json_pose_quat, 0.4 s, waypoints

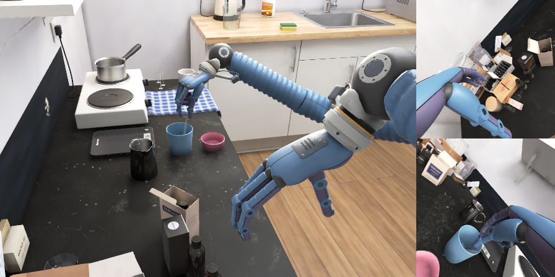R 755 -785 914, 30 17 -94, 82 45 35, 11, tips 16 23 144, 15 64 142, 6 34 81, -8 32 70. L 701 -92 1084, 0 0 -100, -100 0 0, 116, tips 15 27 139, 23 -111 142, 6 -111 142, -11 -111 137. Camera 896 262 1455, -17 -84 -52, -98 20 1
{"right": {"position": [0.755, -0.785, 0.914], "rotation": [0.089, 0.503, 0.846, 0.151], "gripper": 0.011, "thumb": [0.016, 0.023, 0.144], "index": [0.015, 0.064, 0.142], "middle": [0.006, 0.034, 0.081], "ring": [-0.008, 0.032, 0.070]}, "left": {"position": [0.701, -0.092, 1.084], "rotation": [0.000, -0.707, 0.707, 0.001], "gripper": 0.116, "thumb": [0.015, 0.027, 0.139], "index": [0.023, -0.111, 0.142], "middle": [0.006, -0.111, 0.142], "ring": [-0.011, -0.111, 0.137]}}

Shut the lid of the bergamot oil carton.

{"right": {"position": [0.758, -0.778, 0.927], "rotation": [0.085, 0.500, 0.849, 0.148], "gripper": 0.013, "thumb": [0.015, 0.017, 0.143], "middle": [0.006, 0.034, 0.082], "ring": [-0.008, 0.032, 0.071]}}
